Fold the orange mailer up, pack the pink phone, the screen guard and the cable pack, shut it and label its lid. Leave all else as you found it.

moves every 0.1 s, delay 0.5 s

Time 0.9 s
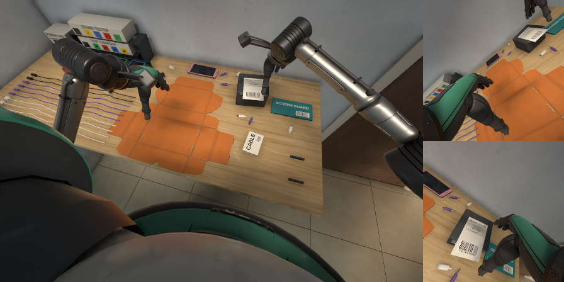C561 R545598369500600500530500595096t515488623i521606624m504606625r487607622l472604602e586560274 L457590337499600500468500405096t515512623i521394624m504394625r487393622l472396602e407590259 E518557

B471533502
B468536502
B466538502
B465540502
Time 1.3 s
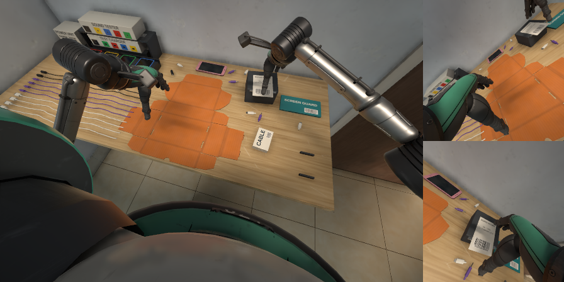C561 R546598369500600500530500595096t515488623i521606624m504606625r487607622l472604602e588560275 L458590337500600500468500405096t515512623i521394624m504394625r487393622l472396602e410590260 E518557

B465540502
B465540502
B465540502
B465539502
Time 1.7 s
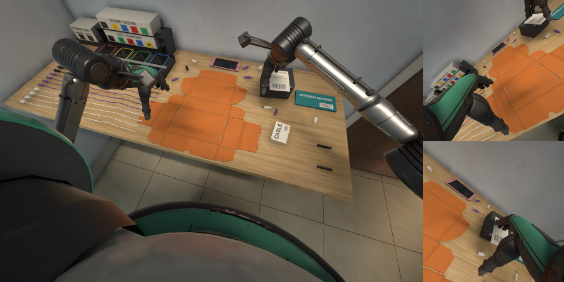C561 R545598369500600500530500595096t515488623i521606624m504606625r487607622l472604602e588560276 L458590337500600500468500405096t515512623i521394624m504394625r487393622l472396602e410590260 E518557

B467538502
B469535502
B471533502
B474529502
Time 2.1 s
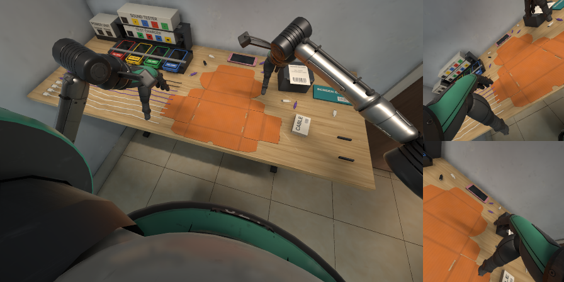C561 R546598369500600500530500595096t515488623i521606624m504606625r487607622l472604602e589560276 L458590337500600500468500405096t515512623i521394624m504394625r487393622l472396602e411590260 E518557

B477526501
B481522501
B484518501
B489513501
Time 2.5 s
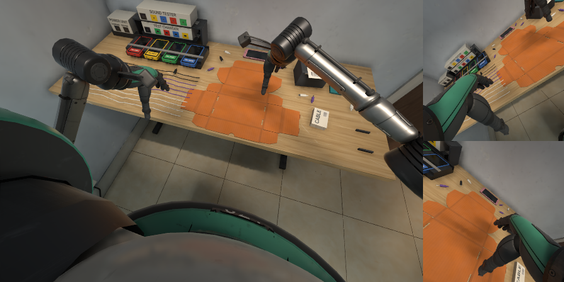C561 R546598370501600500530500595096t515488623i521606624m504606625r487607622l472604602e587560275 L458590337500600500468500405096t515512623i521394624m504394625r487393622l472396602e409590259 E518557

B493508500
hold
hold
hold
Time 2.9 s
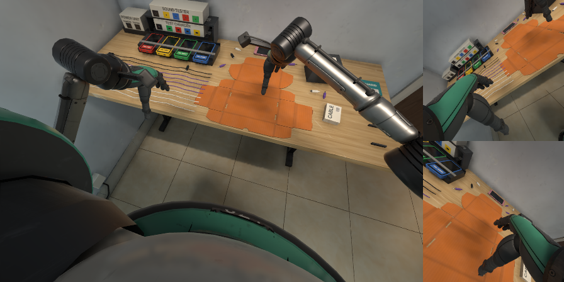C561 R546598369501600500530500595096t515488623i521606624m504606625r487607622l472604602e587560275 L458590337500600500468500405096t515512623i521394624m504394625r487393622l472396602e409590259 E518557

hold
hold
hold
L500500500
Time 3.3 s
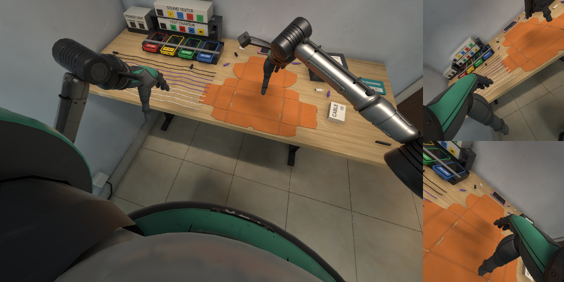C561 R546598369501600500530500595096t515488623i521606624m504606625r487607622l472604602e587560275 L458590337500600500468500405096t515512623i521394624m504394625r487393622l472396602e409590259 E518557

L502502502499502500500
L504505505498505500500
L507509508497508501500e505502510
L509513512496511501500e508503514
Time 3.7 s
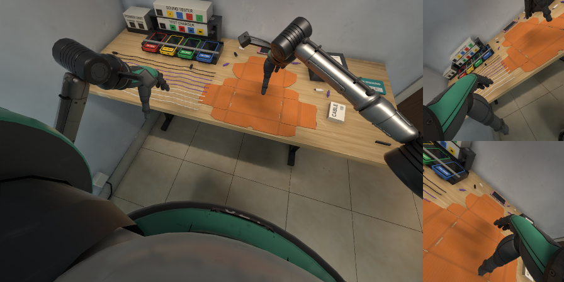C561 R546598369500600500530500595096t515488623i521606624m504606625r487607622l472604602e586560275 L458590337500600500468500405096t515512623i521394624m504394625r487393622l472396602e408590259 E518557

L513516515495514500500e510502519
L515517517494518500500e510501522
L518519519494521500500e512500526
L521519521495523500500e513498529
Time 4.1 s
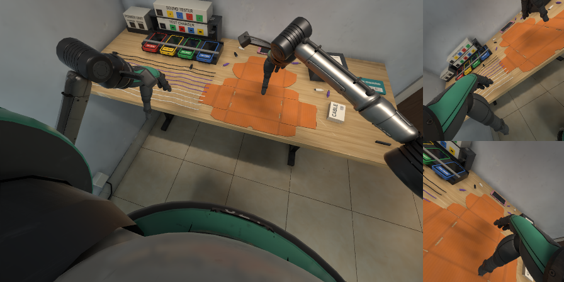C561 R546598369500600500530500595096t515488623i521606624m504606625r487607622l472604602e586560275 L459592338499600498464498407096t515512623i521394624m504394625r487393622l472396602e408590260 E518557

L523519522495525499500e514496531
L524518523496527497500
L524517523497527496500
L523514524498527496500
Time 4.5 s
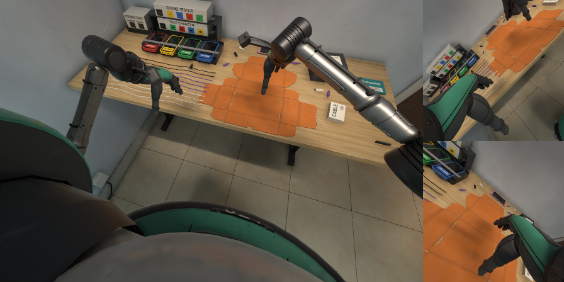C561 R546598369500600500530500595096t515488623i521606624m504606625r487607622l472604602e586560275 L463598344497600491447491415096t515512623i521394624m504394625r487393622l472396602e412590268 E518557

L522511525499527495500e515485535
L520508525500526494500e513481535
L516506525502524494500e512480532
L512502525503521494500e512479529
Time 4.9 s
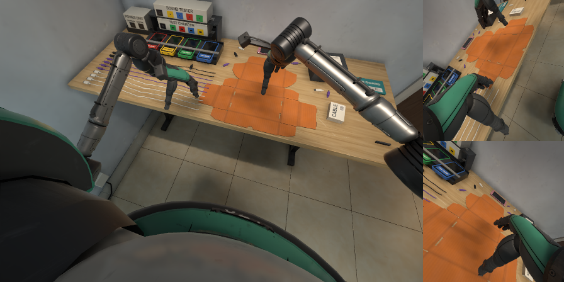C561 R546598369500600500530500595096t515488623i521606624m504606625r487607622l472604602e586560275 L474607354494599484418486445096t515512623i521394624m504394625r487393622l472396602e418589281 E518557

L509500524503519493500e512477527
L506497524504516493500e511476524
L503496523505513494500e509477521
L500494522505511494500e508479518
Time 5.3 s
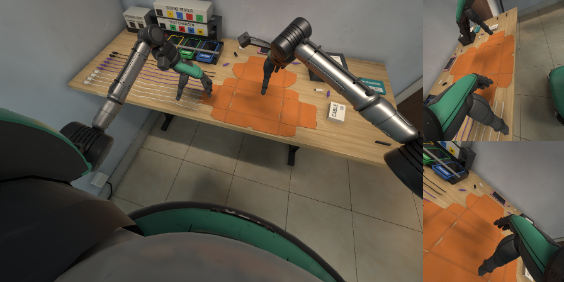C561 R546598369500600500530500595096t515488623i521606624m504606625r487607622l472604602e586560275 L483611364495599485402492480096t515512623i521394624m504394625r487393622l472396602e424582296 E518557

L498493520505509495500e507481516
L497493517505507496500e506483512
L497493514504505497500e504486509
L497494510503504497500e503489507
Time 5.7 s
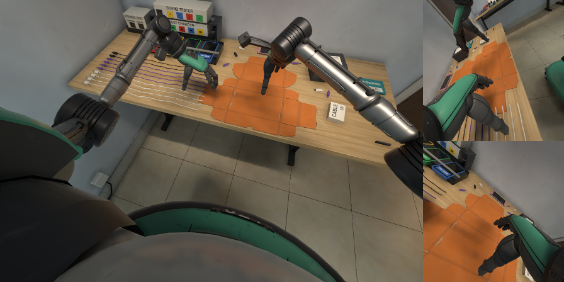C561 R546598369500600500530500595096t515488623i521606624m504606625r487607622l472604602e586560275 L486612373500599489400500504096t515512623i521394624m504394625r487393622l472396602e430573307 E518557

L497496507502502498500e501493504
hold
hold
hold
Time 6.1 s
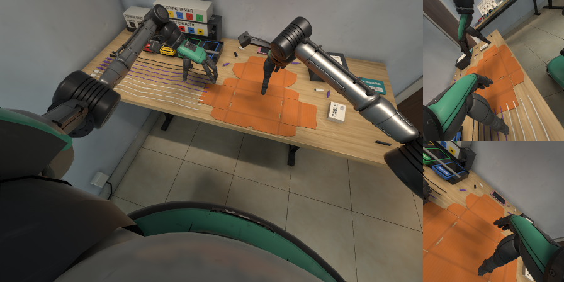C561 R546598369500600500530500595096t515488623i521606624m504606625r487607622l472604602e586560275 L486609382506600496402507519096t515512623i521394624m504394625r487393622l472396602e433565314 E518557

L500499500
R500499500
Re501504502 Le498506500
R500498500e502507503 L500499500e496510501
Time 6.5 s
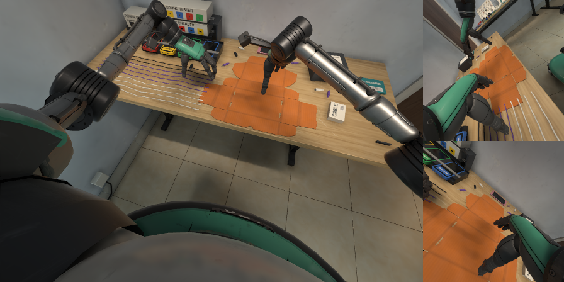C561 R546598369500600500530500595096t515488623i521606624m504606625r487607622l472604602e586560275 L485607385509600498403509522096t515512623i521394624m504394625r487393622l472396602e434561316 E518557

Re503510504 Le494513502
Re504509504 L500497500e494513502
Re504512505 Le494516503
Re504513506 Le494518503
Re504515507 L500498500e494519504
Re504515508 Le494519505
